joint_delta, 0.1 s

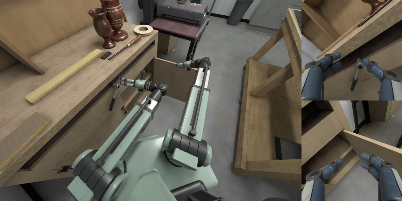R joints 39 91 138 49 -67 43, 668 -449 380, 75 29 -59, 11 -94 -32, 42, tips 0 -30 145, 12 29 147, -12 29 146. L joints -48 90 37 -84 -101 140, 499 21 497, 60 79 -10, 57 -51 -65, 52, tips 0 35 145, 12 -33 146, -12 -34 146. Torso joints 400. Camera 27 -19 967, 51 -14 -85, -26 -96 0

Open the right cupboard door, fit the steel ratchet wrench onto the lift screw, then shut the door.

R492500526354633645501t500500500 L514603485495524497501t500500500i500500500m500500500
